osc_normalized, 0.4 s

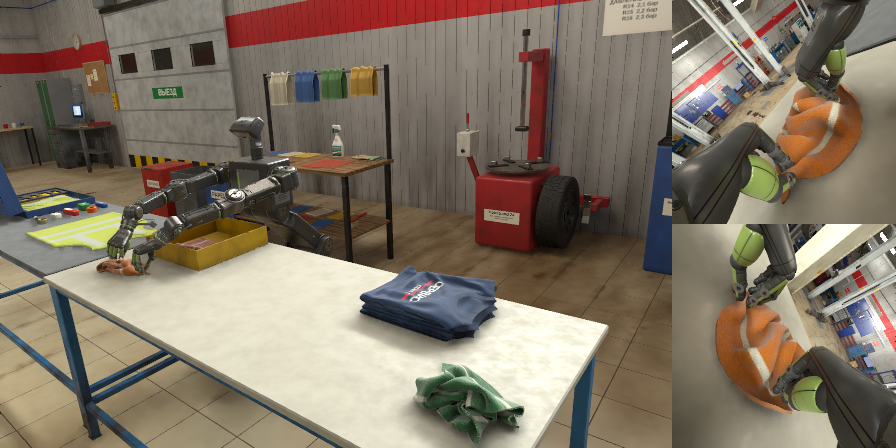R 761 -122 20, 22 -17 -96, 82 57 8, 0, tips 13 55 120, 22 49 125, 3 46 125, -12 47 121, -27 49 109. L 762 43 22, 22 -14 -97, -81 53 -26, 2, tips 15 -33 124, 21 -49 125, 9 -51 127, -12 -47 122, -27 -49 109. Base. Camera 1745 1848 729, -75 -60 -29, -61 79 -6

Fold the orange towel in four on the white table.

[-0.016, -0.014, 0.108, 0.000, 0.000, 0.000, 0.99, 0.000, 0.000, 0.000, 0.000, 0.000, 0.000, 0.000, 0.000, 0.000, 0.000, 0.000, 0.000, 0.000, 0.000, 0.000, 0.002, 0.000, -0.001, 0.000, 0.000, 0.000, 1.00, 0.000, 0.000, 0.000, 0.000, 0.000, 0.000, 0.000, 0.000, 0.000, 0.000, 0.000, 0.000, 0.000, 0.000, 0.000, 0.000, 0.000, 0.000]
